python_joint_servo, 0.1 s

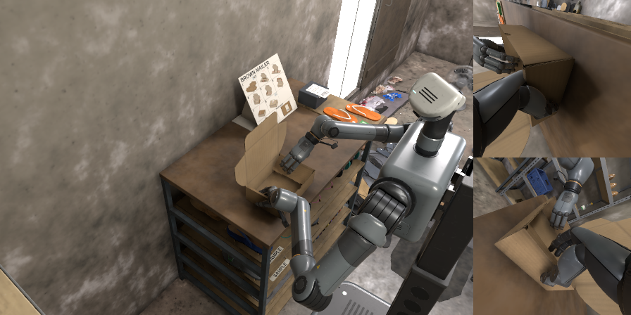R joints 12 47 -27 119 69 -55 -58, 512 -113 56, 39 13 -91, 0 99 14, 49, tips 17 14 124, 27 80 125, 6 79 125, -15 79 121. L joints 12 48 -49 121 16 -45 -44, 523 110 27, 74 19 -65, -2 97 26, 4, tips 17 -42 123, 25 -64 124, 6 -62 124, -14 -58 120. Torso joints 718. Base. Camera -35 1011 1249, 44 -59 -68, -80 -59 0
right.servo_j([0.202, 0.816, -0.480, 2.080, 1.202, -0.960, -1.007])
right.gripper.move(0.049)
right.move_thumb(0.017, 0.014, 0.124)
right.move_index(0.027, 0.080, 0.125)
right.move_middle(0.006, 0.079, 0.125)
right.move_ring(-0.015, 0.079, 0.121)
left.servo_j([0.202, 0.837, -0.850, 2.108, 0.276, -0.785, -0.760])
left.gripper.move(0.004)
left.move_thumb(0.017, -0.042, 0.123)
left.move_index(0.025, -0.064, 0.124)
left.move_middle(0.006, -0.062, 0.124)
left.move_ring(-0.014, -0.058, 0.120)
torso.move(0.718)
base.move(0.000, 0.000, 0.000)

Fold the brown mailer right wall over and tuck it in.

right.servo_j([0.203, 0.816, -0.493, 2.067, 1.178, -0.956, -1.009])
right.gripper.move(0.046)
right.move_thumb(0.017, 0.016, 0.124)
right.move_index(0.027, 0.079, 0.125)
right.move_middle(0.006, 0.074, 0.125)
right.move_ring(-0.015, 0.074, 0.121)
left.servo_j([0.173, 0.814, -0.856, 2.077, 0.201, -0.749, -0.759])
left.gripper.move(0.000)
left.move_thumb(0.020, -0.067, 0.110)
left.move_index(0.024, -0.051, 0.120)
left.move_middle(0.006, -0.056, 0.121)
left.move_ring(-0.014, -0.057, 0.119)
torso.move(0.717)
